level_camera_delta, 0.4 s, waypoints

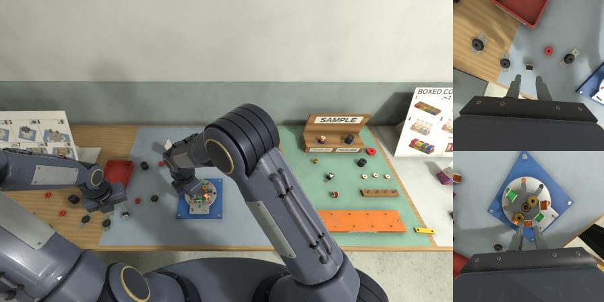R -130 709 359, 0 100 0, 70 0 -72, 23. L -369 706 297, 0 100 0, 92 0 38, 31. Base. Head 0 52. Camera 1592, 0 79 61, 100 0 0

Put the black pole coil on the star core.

R579460503500513500508 L499500500 B500500500 E497500
